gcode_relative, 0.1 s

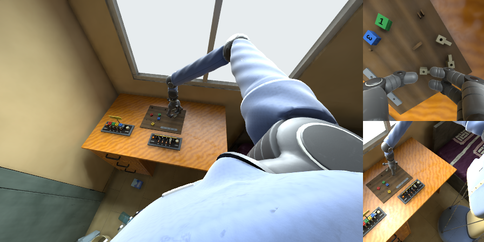R 780 -346 802, 0 0 -100, 16 -99 0, 24, tips 0 -24 158, 15 22 160, -15 22 160. Base. Head -30 53. Camera 123 -44 1666, 52 -30 -80, -50 -87 0

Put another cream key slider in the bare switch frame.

G91 G1 X0.0 Y0.0 Z0.0 A0.0 B0.0 C0.0 S23.6
